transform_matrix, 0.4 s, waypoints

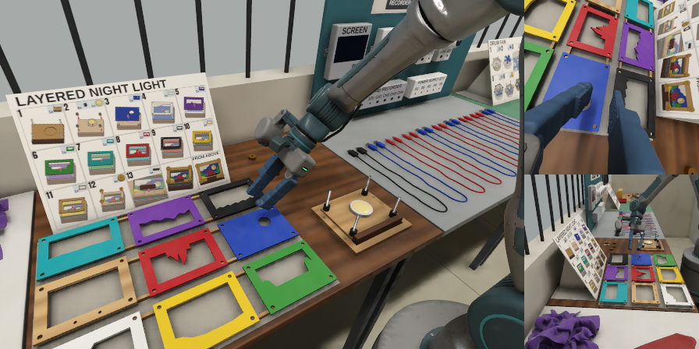R 443 278 74, -6 62 -78, 97 21 9, 32. Base. Camera -65 399 503, 78 -21 -59, -22 -97 5
matrix: -0.219 0.974 -0.056 0.443 0.757 0.206 0.620 0.278 0.616 0.094 -0.782 0.074; gripper: 0.032
base: 0.000 0.000 0.000

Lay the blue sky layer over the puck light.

matrix: -0.222 0.974 -0.052 0.442 0.756 0.206 0.622 0.277 0.616 0.099 -0.781 0.024
